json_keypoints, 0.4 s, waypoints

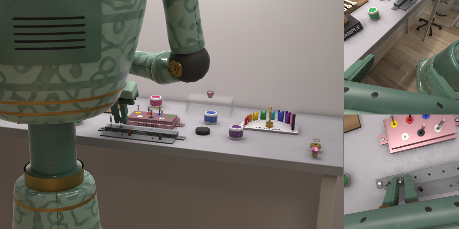R 365 -201 42, 34 -19 -92, -49 -87 0, 12. L 334 148 60, 9 -77 -63, -98 5 -20, 110. Base. Camera -1159 29 554, 92 -23 -31, -24 -97 2
{"right": {"points": [324.1, -178.5, 152.3, 372.6, -186.6, 41.6, 356.8, -214.8, 41.5]}, "left": {"points": [323.1, 240.5, 135.9, 270.0, 151.0, 47.6, 397.3, 144.5, 73.3]}, "base": [0.0, 0.0, 0.000]}

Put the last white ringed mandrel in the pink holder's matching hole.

{"right": {"points": [324.4, -178.4, 159.0, 369.9, -191.9, 48.3, 360.1, -209.3, 48.2]}, "left": {"points": [323.0, 240.4, 136.0, 270.0, 150.9, 47.7, 397.2, 144.5, 73.4]}, "base": [-0.1, 0.0, 0.000]}
